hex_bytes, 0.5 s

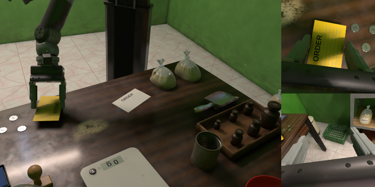R -490 344 1127, -46 37 -81, -85 8 52, 94. L -259 529 663, 7 79 -62, -99 0 -11, 76. Camera 568, 4 58 82, 100 -6 0

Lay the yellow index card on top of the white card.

8008008008008008000007F48067F180080080033C
